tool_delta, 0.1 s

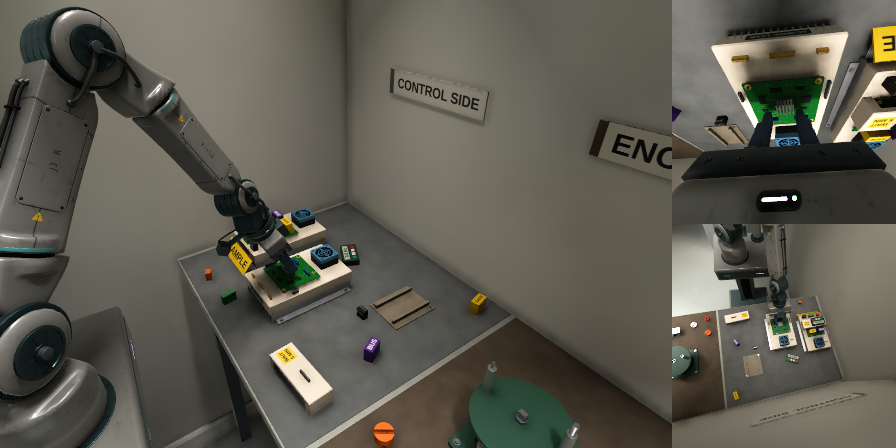R -125 582 762, 35 91 23, -55 0 83, 33. Camera 670, -1 53 85, 100 2 0

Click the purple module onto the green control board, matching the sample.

R484455491500500500500
